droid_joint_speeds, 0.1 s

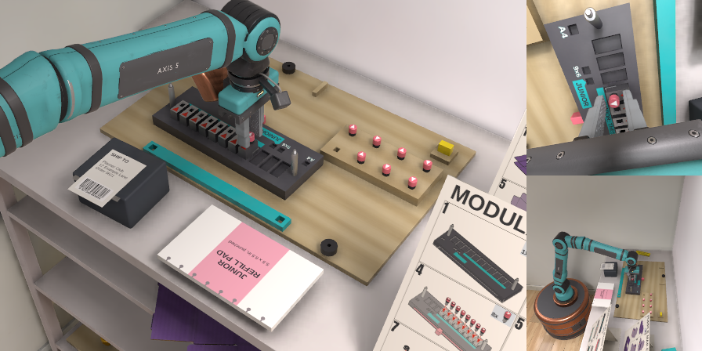R joints 11 13 91 0 76 -96, 776 -136 892, 0 0 -100, -100 8 0, 27. Camera -62 -721 1820, 59 39 -71, 55 -84 -1

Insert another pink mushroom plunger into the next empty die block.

[0.00, -0.01, -0.08, 0.00, 0.09, 0.00, 0.76]
